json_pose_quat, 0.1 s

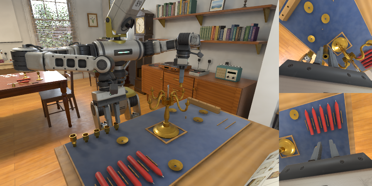R 457 -243 1014, 18 0 -98, 5 -100 0, 25. L 376 203 1079, 0 0 -100, 61 -79 0, 17. Base. Camera 941 -453 1316, -78 52 -35, 56 83 -1
{"right": {"position": [0.457, -0.243, 1.014], "rotation": [0.000, 0.996, 0.025, 0.090], "gripper": 0.025}, "left": {"position": [0.376, 0.203, 1.079], "rotation": [0.001, 0.947, 0.322, 0.002], "gripper": 0.017}, "base": [0.000, 0.000, 0.000]}

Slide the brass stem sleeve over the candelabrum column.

{"left": {"position": [0.389, 0.154, 1.114], "rotation": [0.001, 0.932, 0.363, 0.002], "gripper": 0.000}}
